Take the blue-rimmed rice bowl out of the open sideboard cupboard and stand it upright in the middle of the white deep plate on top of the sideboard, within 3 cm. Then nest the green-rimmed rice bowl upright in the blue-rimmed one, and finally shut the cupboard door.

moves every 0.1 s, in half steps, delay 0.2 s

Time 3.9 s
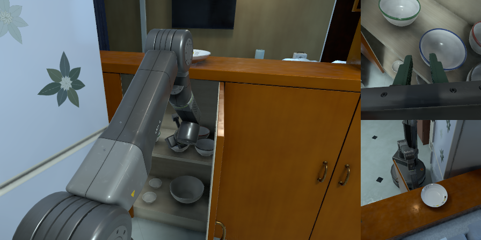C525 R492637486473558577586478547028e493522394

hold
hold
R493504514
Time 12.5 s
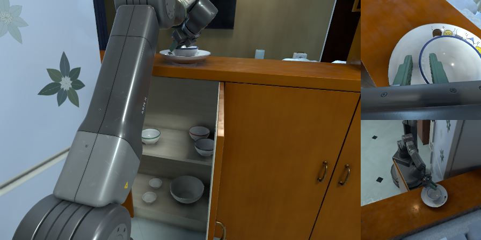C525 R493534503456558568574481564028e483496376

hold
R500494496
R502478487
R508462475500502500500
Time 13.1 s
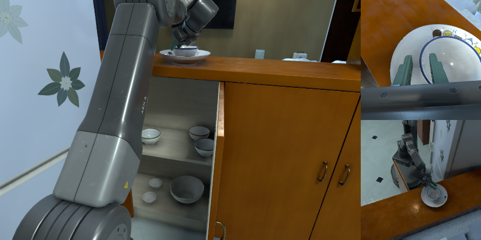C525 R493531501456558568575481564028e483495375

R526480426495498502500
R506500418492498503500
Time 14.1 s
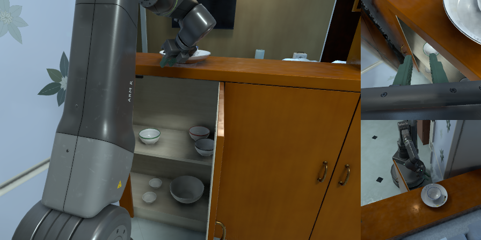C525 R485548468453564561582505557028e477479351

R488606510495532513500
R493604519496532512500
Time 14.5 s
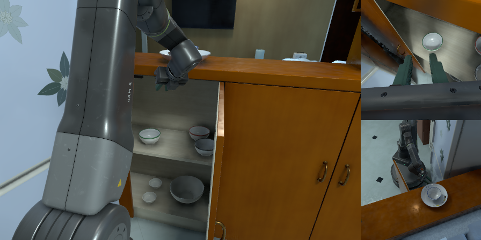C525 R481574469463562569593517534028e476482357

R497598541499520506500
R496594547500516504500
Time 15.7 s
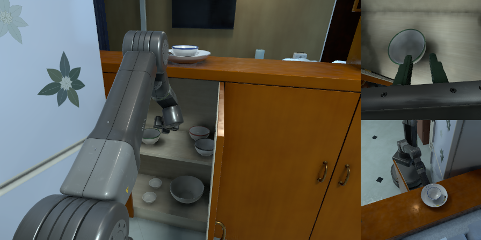C525 R478632506474559577596523515028e478523399

R498512517
hold
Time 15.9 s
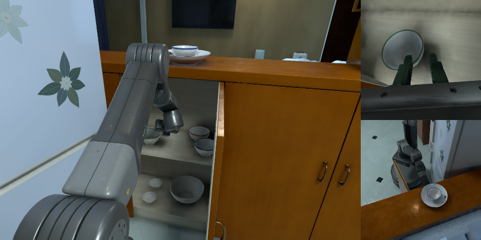C525 R478636511473558577596522516028e478531403

hold
hold
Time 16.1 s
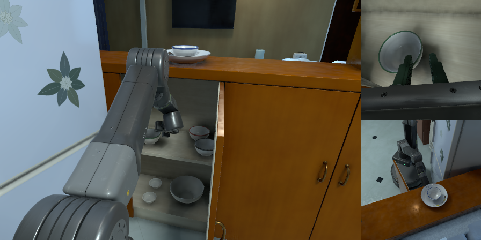C525 R478638512474557578596522517028e478534404

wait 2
R501496498
hold
R500496500
hold
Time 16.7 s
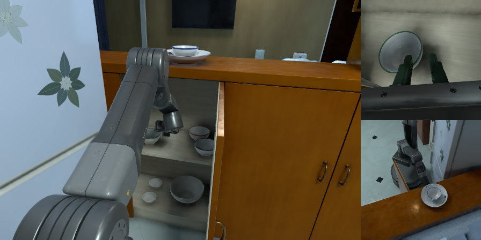C525 R478637512474557578596522517028e478534404

R499498497500498500500
hold
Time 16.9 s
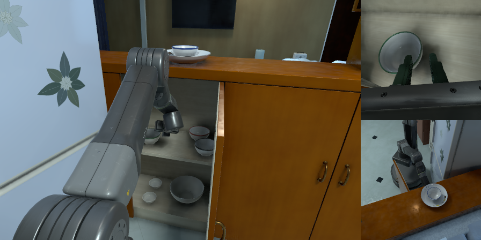C525 R478637512474557578596522517028e478534404

R498500508500500500500
R493506523
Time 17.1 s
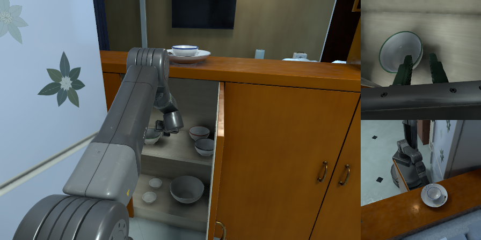C525 R478637512473557577596522517028e478534404

R486514536
R484522546
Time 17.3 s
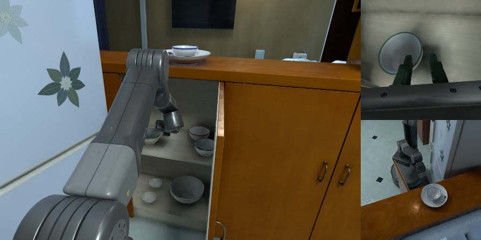C525 R477638514473557577596522517028e478535404

R483526547
R485530539
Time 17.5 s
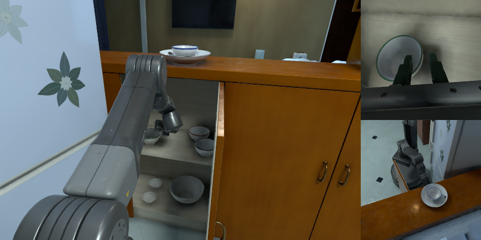C525 R475641520473558577596522517028e476542407

R486528527
R490522515
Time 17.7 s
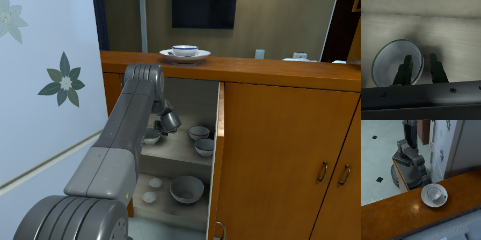C525 R474643524473558577596522517028e475546409

R495514506
R497506501
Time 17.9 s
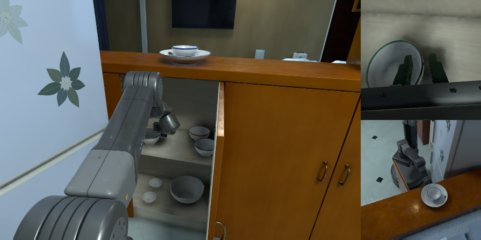C525 R473647527473558577596522517028e473551410

hold
hold
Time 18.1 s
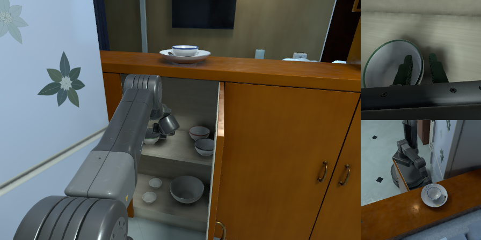C525 R472648527473558577596522517028e473554411

R501496498500500500472
hold
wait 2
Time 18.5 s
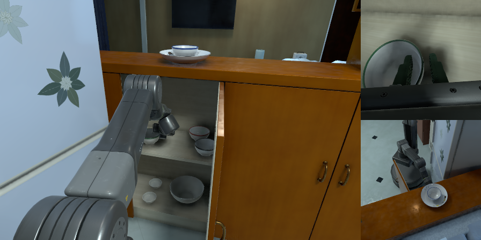C525 R472648527473558577596522517028e473554411

hold
hold
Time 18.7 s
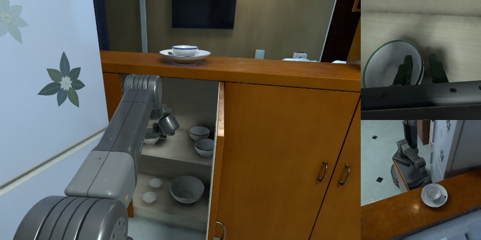C525 R472648527473558577596522517028e473554411

hold
hold
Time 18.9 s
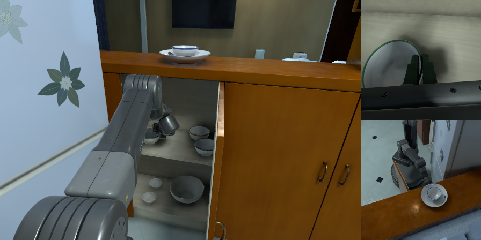C525 R472648527473558577596522517006e473554411

R499488497
R499472497
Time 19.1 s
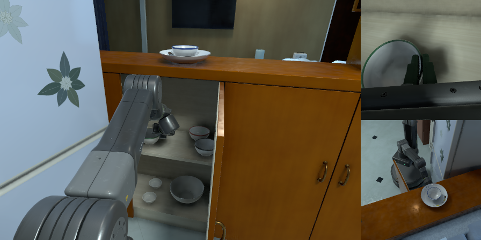C525 R472648527473558577596522517005e473554411

R500462500
R500462500
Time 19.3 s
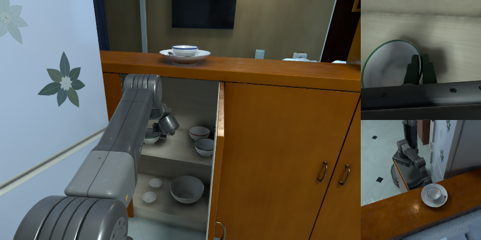C525 R472647527473558577596522517005e473553411

R499474497
R499486497
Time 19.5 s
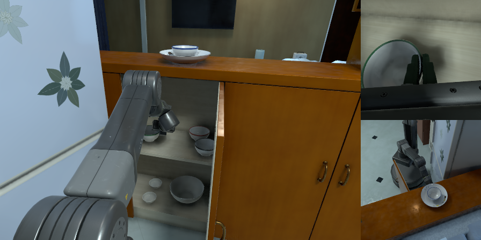C525 R472643527473558577596522517005e473550410

hold
hold
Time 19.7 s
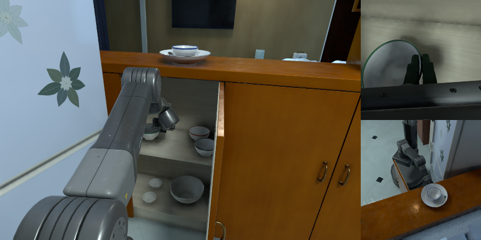C525 R472641527473558577596522517005e472548410

R501484480500502500500
R505470460
R507454441502504501500
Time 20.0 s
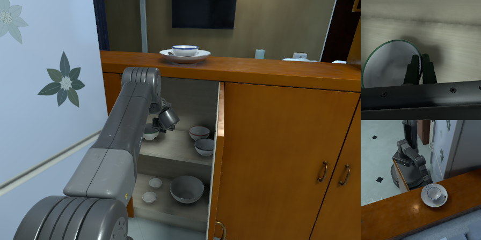C525 R472641527473558577596522517005e472548410

R506448427500504500500
R507440416
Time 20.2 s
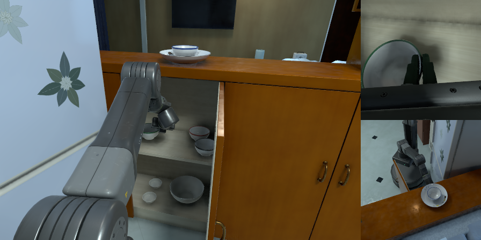C525 R473638523474558578596521516005e473542408

R507438411500502500500
R508436412500502500500
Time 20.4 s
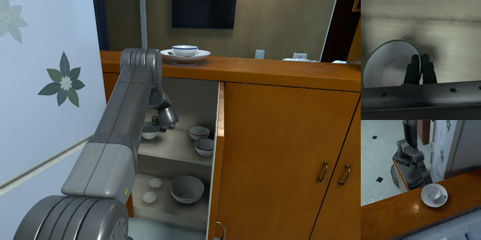C525 R474633516476557578597521514005e474532404

R509432415
R508428417500500500500
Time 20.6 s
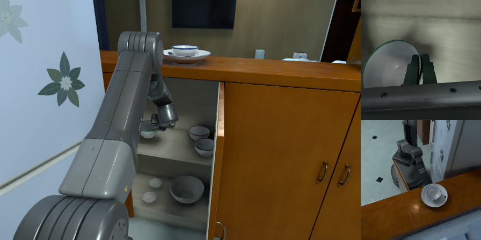C525 R474626506477557578597521513005e475521398

R508424421
R510418427500502500500
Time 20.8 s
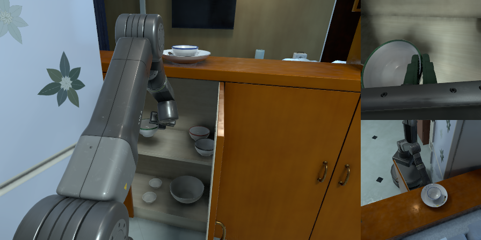C525 R475619497477558578597520513005e476512392

R509414433
R510410440500502500500
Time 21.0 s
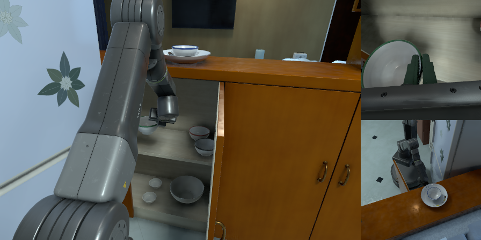C525 R477609486478558579597520512005e476499380

R510406445
R511402452500502500500
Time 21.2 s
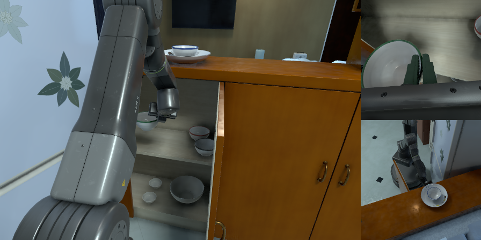C525 R477602480479558579597520512005e476495376

R511398456
R510396462500502500500
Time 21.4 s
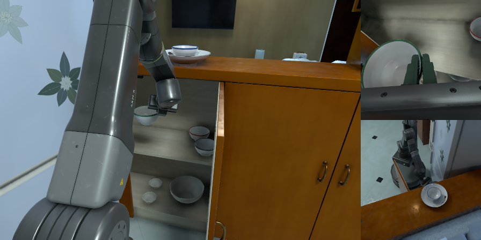C525 R478592474479558579597520511005e474487367

R511394470
R510392476500502500500
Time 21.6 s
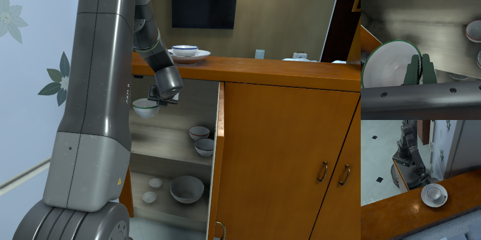C525 R480581469480558579597520511005e472482357

R512392481502504501500
R512392486
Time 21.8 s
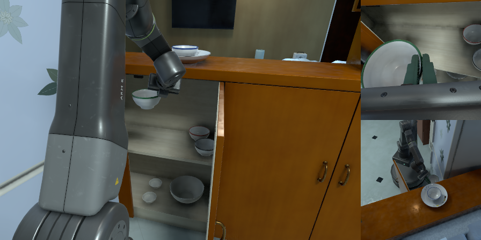C525 R481570466480558579598519510005e471477349

R513392491500504500500
R521392499500504500500
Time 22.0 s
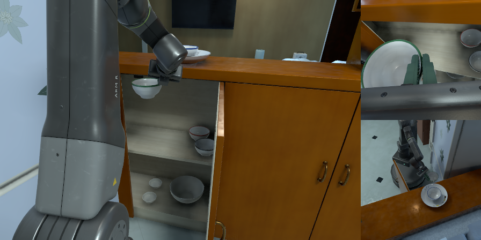C525 R482558464481558579598519509005e469474341

R525396508501506503500
R533402523501508503500
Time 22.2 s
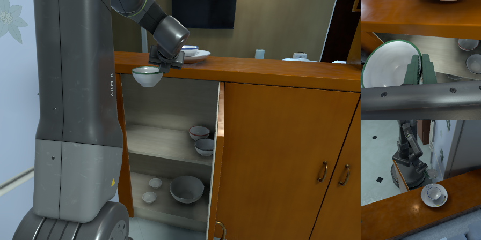C525 R484546463482558579598519508005e468472335

R541408539500510500500
R548424556500512500500
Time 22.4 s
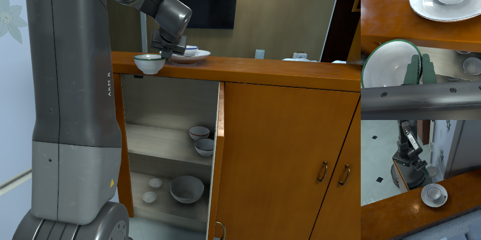C525 R486535464484558580598520506005e468471332

R553440567502512501500
R560458577503512499500
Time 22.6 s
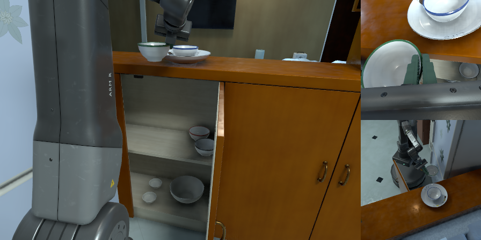C525 R491524468487559580598520502005e468472334

R561470584503514499500
R557484587502514501500
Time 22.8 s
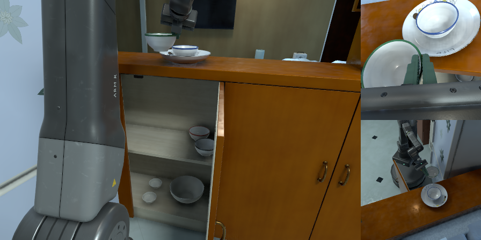C525 R497518475490559580598520497005e470474341

R557494587502514501500
R553500581502512501500
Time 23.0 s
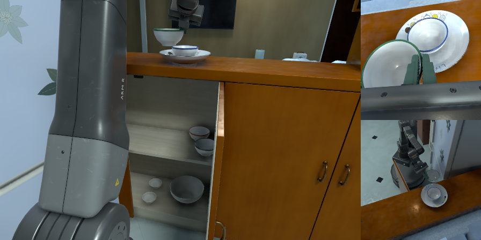C525 R504515485495558581598519492005e473478351

R544504572502512501500
R533504555503508499500
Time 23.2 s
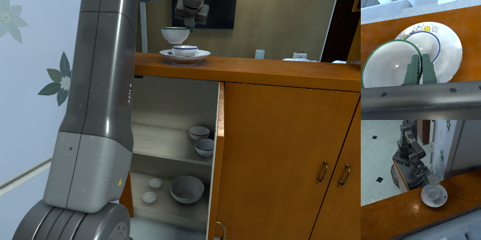C525 R510514495499559581597520487005e476484361

R522502536503506499500
R512500515
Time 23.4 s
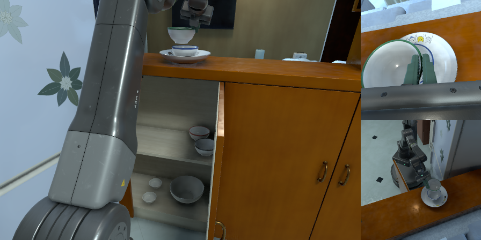C525 R516515503502559581596520483005e478491370

hold
hold
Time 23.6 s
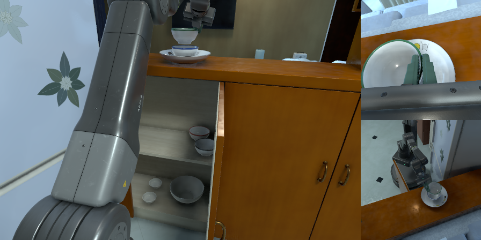C525 R518516508504558581596520481005e480495375

R497494496
R496498498
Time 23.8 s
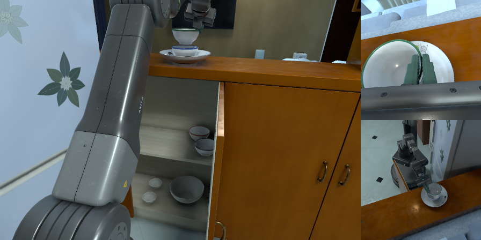C525 R519516509505558581596520480005e480496376

R496512498
R497530496
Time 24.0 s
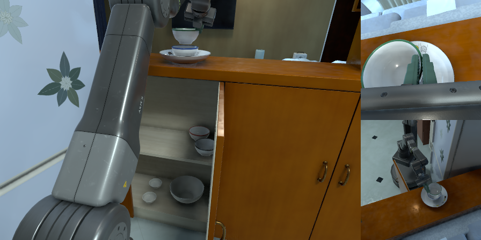C525 R519516509505558581596520480005e480496376

R497540496
R496542498
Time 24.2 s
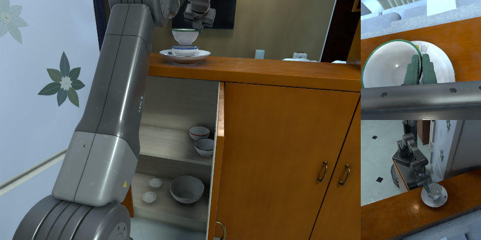C525 R519517509505558581596520480005e480496376

R496536498
R499526497500500500523
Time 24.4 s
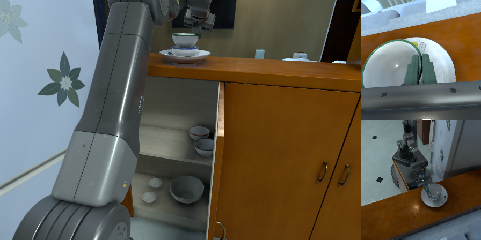C525 R519522509505558581596520480005e479495375

R500512496
R499504497
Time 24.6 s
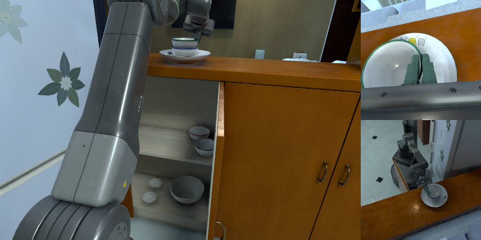C525 R518527509505558581596520480005e479495375

hold
hold
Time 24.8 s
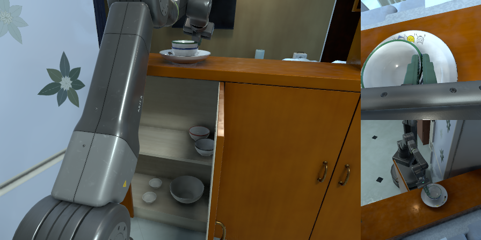C525 R518529509505558581596519480005e479495375

hold
hold
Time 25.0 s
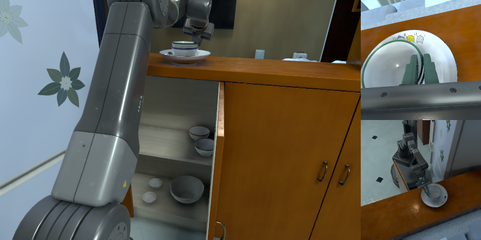C525 R518529509505558581596519480020e479495375

hold
hold
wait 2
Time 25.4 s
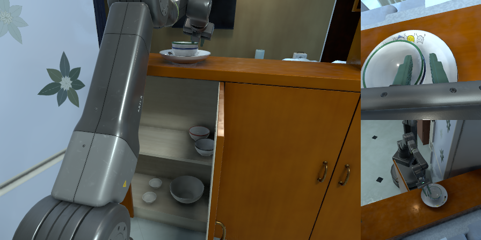C525 R518529509505558581596520480028e479495375

R498498495
hold
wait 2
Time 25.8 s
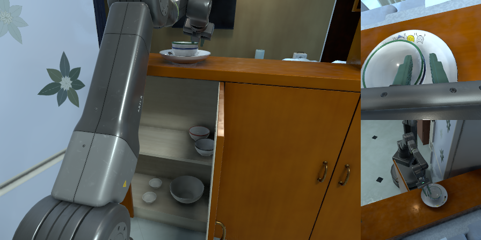C525 R518529509505558581596520480028e479495375

R502480487
R504462475
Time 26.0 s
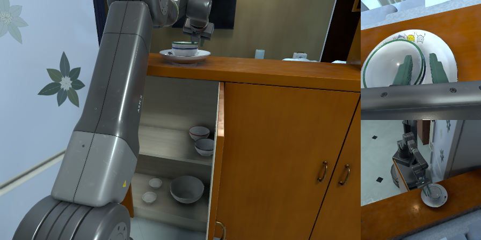C525 R518529509505558581596520480028e479495375

R501456453497500501500
R497464436
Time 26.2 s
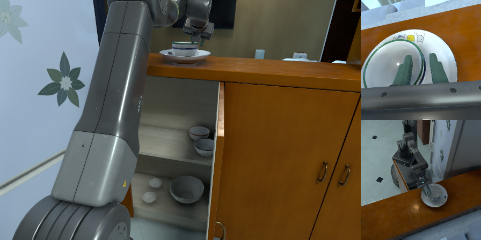C525 R518528508505558581596520480028e479494374

R500478415496500503500
R507494401492502507500
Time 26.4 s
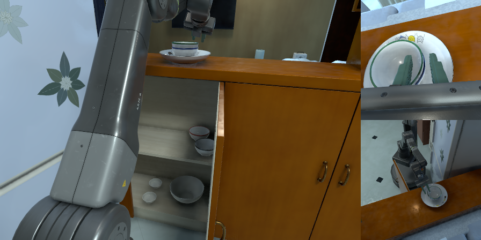C525 R519523504505559581596520480028e479491370

R516512398487502512500
R522528399484502514500
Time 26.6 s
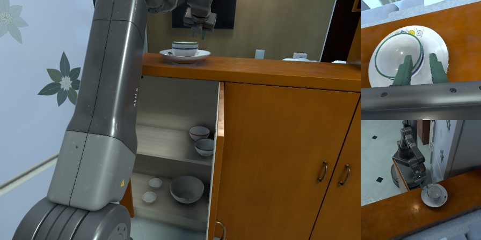C525 R518521495504559580596520480028e478485362

R527538402483504516500
R527540402482506518472
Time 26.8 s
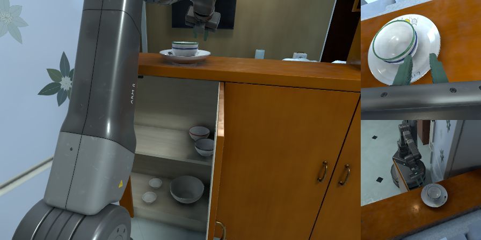C525 R520522483502563578595523478028e478480354

R528540404482506518500
R528540404484506519500
